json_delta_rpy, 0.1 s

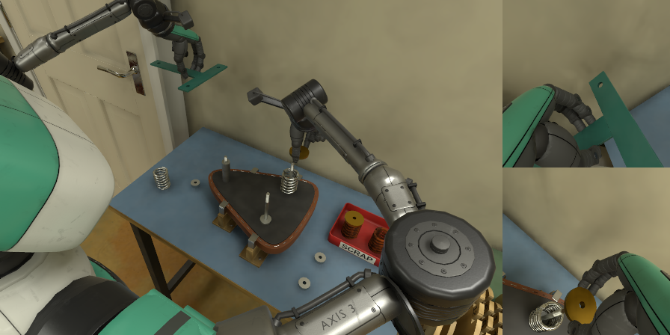R 602 -113 1019, -1 -1 -100, 99 14 -1, 39, tips 15 18 124, 24 72 125, 7 73 125, -10 43 56, -22 41 51. L 622 228 1117, 0 0 -100, -100 0 0, 24, tips 15 -28 124, 24 -67 125, 6 -68 126, -10 -43 56, -22 -42 51. Base. Camera 37 -315 1514, 63 37 -69, 53 -85 2

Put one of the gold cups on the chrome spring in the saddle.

{"right": {"position": {"x": -0.8, "y": 1.0, "z": -1.0}, "grip": 0.25}, "left": {"grip": 0.10}}
